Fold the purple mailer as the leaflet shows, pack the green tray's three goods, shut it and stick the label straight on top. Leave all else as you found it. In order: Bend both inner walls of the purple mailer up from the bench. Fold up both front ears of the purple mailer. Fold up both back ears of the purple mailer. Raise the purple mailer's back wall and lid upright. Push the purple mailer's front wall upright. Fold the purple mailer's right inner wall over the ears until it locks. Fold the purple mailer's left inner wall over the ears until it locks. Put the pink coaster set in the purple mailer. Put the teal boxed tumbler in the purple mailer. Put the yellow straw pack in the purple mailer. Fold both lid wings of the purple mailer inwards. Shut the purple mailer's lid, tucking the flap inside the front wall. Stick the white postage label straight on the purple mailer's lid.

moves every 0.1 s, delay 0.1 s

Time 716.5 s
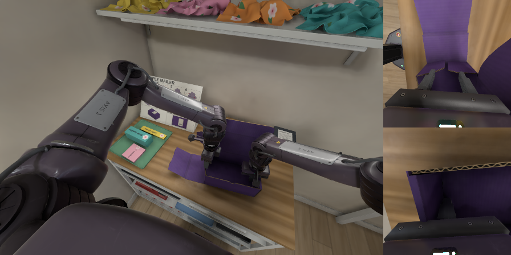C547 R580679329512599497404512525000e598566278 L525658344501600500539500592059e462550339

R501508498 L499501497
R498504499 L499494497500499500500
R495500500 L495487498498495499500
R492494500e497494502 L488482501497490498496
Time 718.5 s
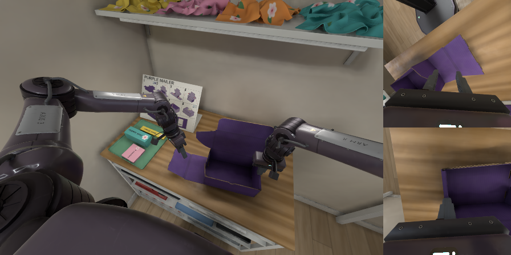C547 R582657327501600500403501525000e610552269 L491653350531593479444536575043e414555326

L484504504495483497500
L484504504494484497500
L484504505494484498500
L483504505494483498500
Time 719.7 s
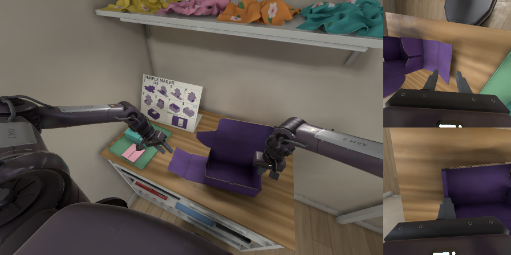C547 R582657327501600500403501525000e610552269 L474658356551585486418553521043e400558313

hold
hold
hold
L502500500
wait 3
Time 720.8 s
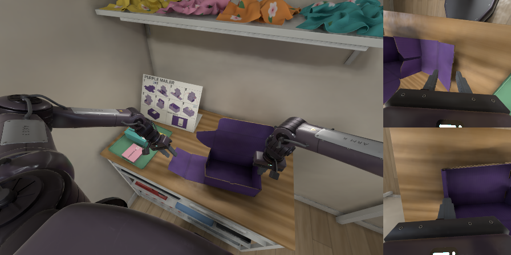C547 R582657327501600500403501525000e610551269 L480667354551585486418553522043e404560317

L522518493
L525506493500500500475
L527499493
L525498492500500500468
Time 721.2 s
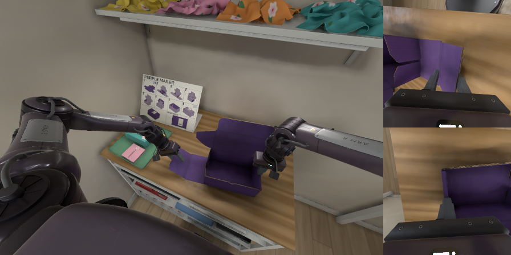C547 R582657327501600499403501525000e610551269 L492673351551585486418553521026e411565323

L514500495
L502501499
L497501501
hold
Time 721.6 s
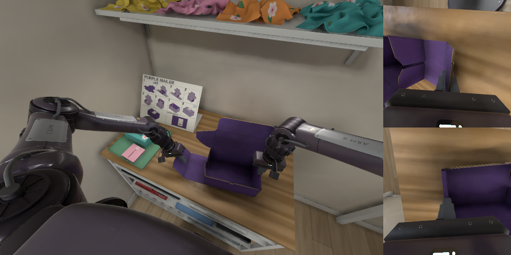C547 R582657327500600500403501525000e610551269 L494674350551585486418553521007e413566324

hold
L500500500500500500495
hold
L500499500
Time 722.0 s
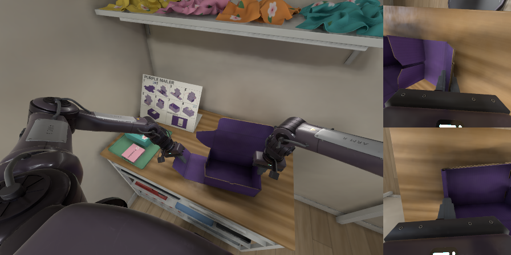C547 R582657327500600500403501525000e610551269 L494674350552585486418553521007e412566324

hold
hold
hold
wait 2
L502491499502499506500
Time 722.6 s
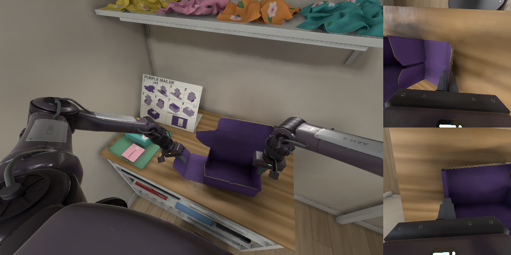C547 R581657327500600500403500525000e610551269 L494674350552584486418554521003e412566324

L506482498503499510500e507489507
L510478498503500511500e510486509
L513477496503500511500
L516476495503500512500
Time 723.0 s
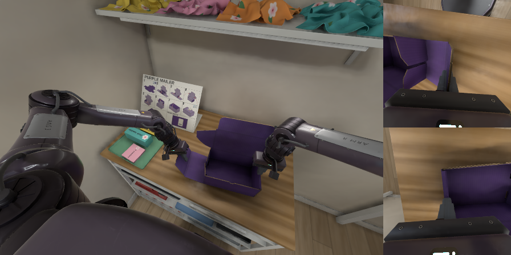C547 R582656327501600500403501525000e610551269 L497665349536593490410537523003e416561327

L519475495504500513500
L523475494504500515500
L526475493505500517500
L528478492505500518500
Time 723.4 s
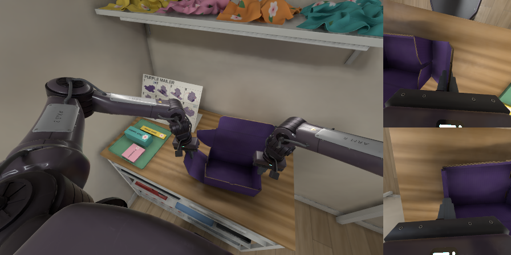C547 R582656327501600500403501525000e610551269 L505656348517598495405518524003e426557332

Re498503502 L531481491505500517510e567486515
L533485491504500517504e573484509
L533489490504500516514e578482500
L533493489503500512500e569483493
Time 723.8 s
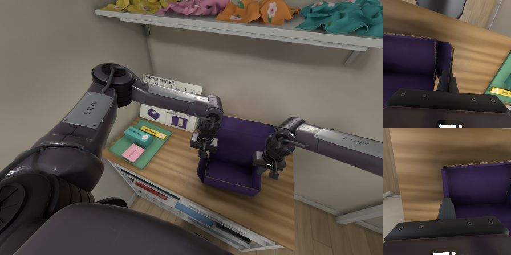C547 R581657327500600500403501525000e609551269 L517649345490600502404490525003e453551338

L533496490502500507540e553489490
R500506498 L533499491499500497540e526499494
L537502490497500487540e502504500
L542507488496500483540
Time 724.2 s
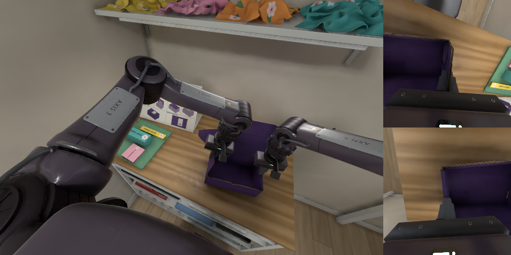C547 R581657327501600499403501525000e609551269 L533648340488599503404488525011e475546335

L532513490497500488540
L525520491498500493527
L516525493499500497490
L501529498
